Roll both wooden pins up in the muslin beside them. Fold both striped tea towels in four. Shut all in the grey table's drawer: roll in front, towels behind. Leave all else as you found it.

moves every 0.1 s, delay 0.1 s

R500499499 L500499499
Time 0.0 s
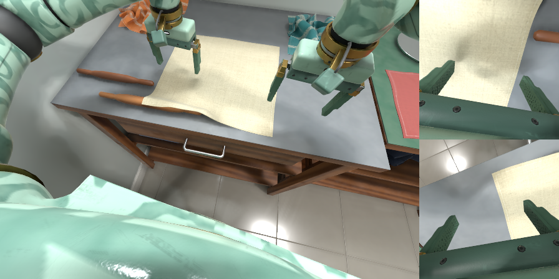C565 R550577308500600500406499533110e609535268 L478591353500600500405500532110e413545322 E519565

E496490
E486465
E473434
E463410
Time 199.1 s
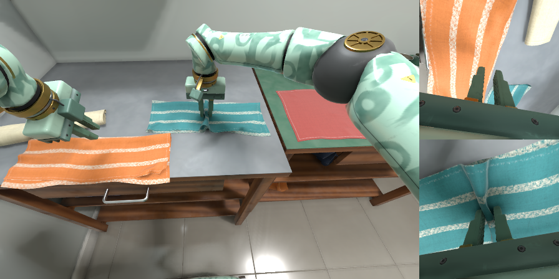C552 R498598354500600500400500504017e552531307 L428580319509595531493469595016e370537255 E497552

hold
R501502499500500500497
hold
R501502500499500500497
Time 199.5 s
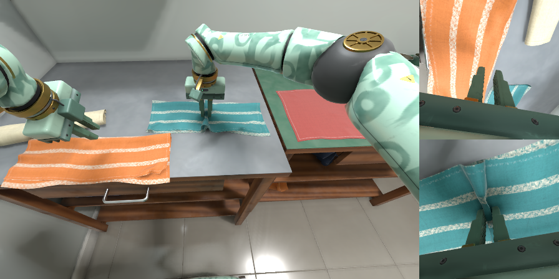C552 R498598354500600501400500504012e551531306 L429580319509595531493469595016e370537255 E497552

hold
hold
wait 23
R501502499500500500496
hold
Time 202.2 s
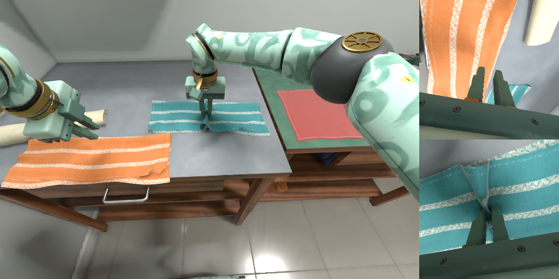C552 R498598354500600500400500504011e551531306 L428580319509595531493469595016e370537255 E497552

hold
hold
R500502499500500500496
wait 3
R501499499
R501497499
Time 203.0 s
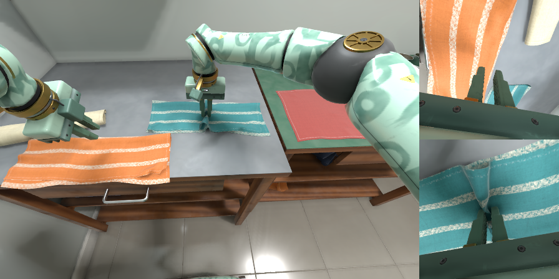C552 R498598354500600500400500504010e551531306 L428580319509595531493469595016e370537255 E497552

R500492499
R500487499
R500484499
R500483499
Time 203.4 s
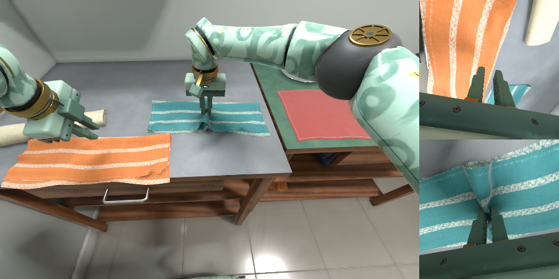C552 R498594354500600500400500503010e552529306 L428580319509595531493469595016e370537255 E497552

R500482499
R500479499
R500477498
R500475498
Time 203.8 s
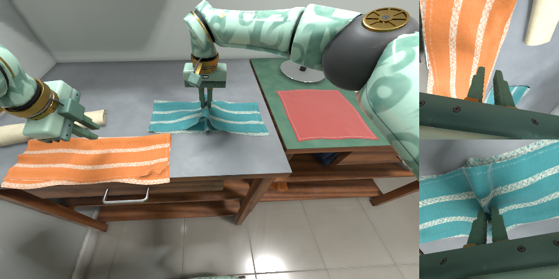C552 R498587354500600500400500504010e552525306 L428580319509595531493469595016e370537255 E497552

R501475498
R500477498
R500483498
R500488498
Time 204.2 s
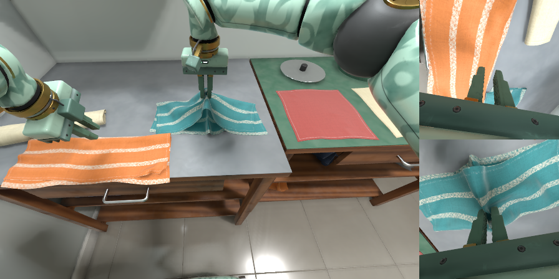C552 R498577353500600500400500503010e552519305 L428580319509595531493469595016e370537255 E497552

hold
hold
hold
R500499500
hold
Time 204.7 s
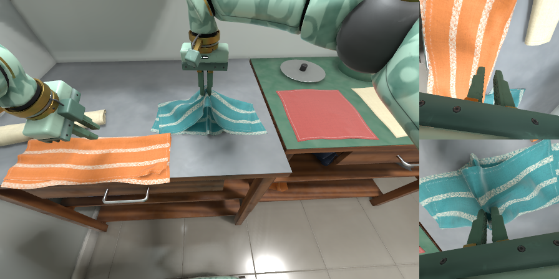C552 R498575353500600500400500503010e552517304 L428580319509595531493469595016e370537255 E497552

R500501499
R500504499
R501508500
R501513501
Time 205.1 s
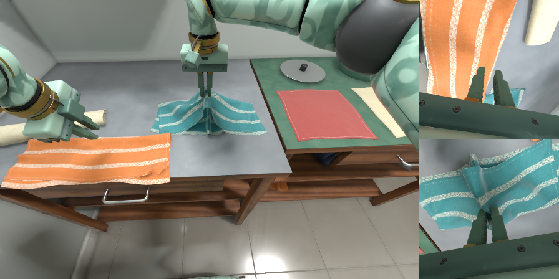C552 R498576353500600500400500503010e552518304 L428580319509595531493469595016e370537255 E497552

R500518501
R500521501
R500520501
R500519501
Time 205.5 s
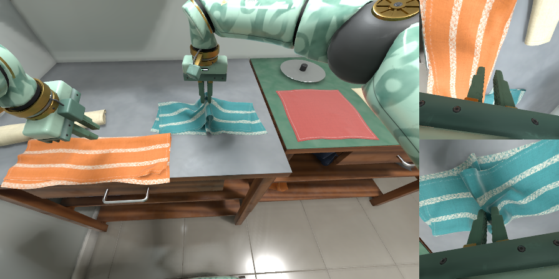C552 R498584354500600500400500503009e552522305 L428580319509595531493469595016e370537255 E497552

R500517500
R500516500
R500514500
R500514500
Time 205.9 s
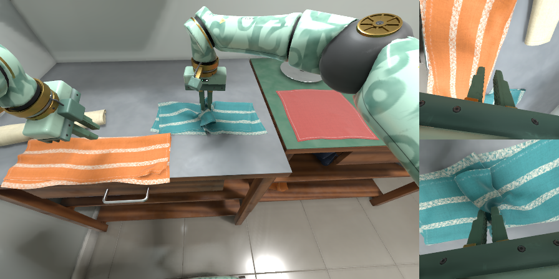C552 R498591354500600500400500504009e552526306 L428580319509595531493469595016e370537255 E497552

R500512500
R500508500
R500505500
hold
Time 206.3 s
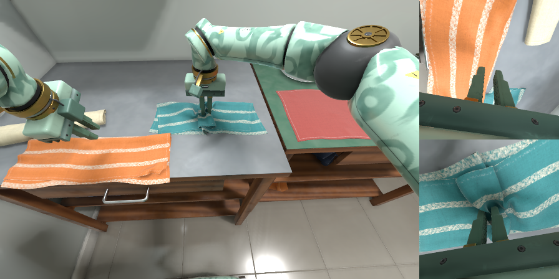C552 R498596354500600500400500503009e551529306 L428580319509595531493469595016e370537255 E497552

hold
hold
R501500499500500500517 L502500501500500500540
L503500503499500500540
L506500506497500501540
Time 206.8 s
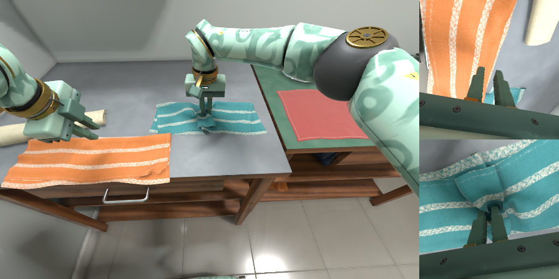C552 R498596354500600500400500503015e551530306 L429581320509595531493469595031e370537255 E497552

R500498500 L509499509496501501520
R500493500 L512500511496502501500
R500487499 L513500513495502501500
R500481499 L515500515494501501500
